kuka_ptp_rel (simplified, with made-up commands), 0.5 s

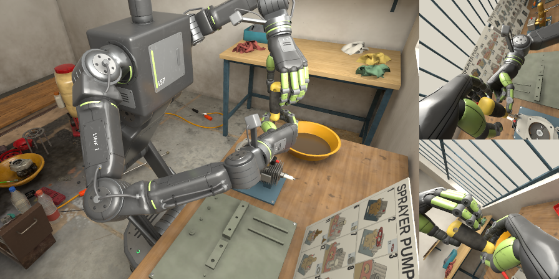R joints 40 38 -39 97 127 -49 22, 457 -33 1103, -48 88 -3, 88 48 0, 20, tips 14 30 124, 23 64 126, 6 66 125, -10 43 56, -22 42 51. L joints 118 26 -96 103 94 -59 38, 454 -27 1160, 0 0 -100, -71 70 0, 56, tips 15 -11 124, 21 -82 125, 4 -82 125, -13 -83 122, -28 -85 109. Torso joints 453. Base. Camera 604 -639 1476, -40 70 -60, 87 48 -2

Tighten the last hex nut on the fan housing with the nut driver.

R: PTP_REL {A1 -0.67, A2 0.56, A3 0.39, A4 0.90, A5 -0.40, A6 1.00, A7 0.41}
R: GRIP(5.5)
L: PTP_REL {A1 0.81, A2 -0.88, A3 -0.49, A4 0.19, A5 -1.25, A6 -0.76, A7 3.98}
L: GRIP(56.3)
